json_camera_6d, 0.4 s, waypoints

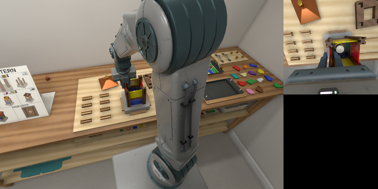R -86 -48 682, -2 55 84, 98 -18 13, 22. Camera 682, 0 -62 -78
{"arm": {"position": [-0.086, -0.048, 0.682], "rotation": [-0.221, -0.816, 0.533, 0.975, -0.177, 0.134], "gripper": 0.022}}

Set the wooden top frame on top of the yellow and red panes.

{"arm": {"position": [-0.051, -0.117, 0.671], "rotation": [-0.243, -0.802, 0.545, 0.970, -0.196, 0.145], "gripper": 0.054}}
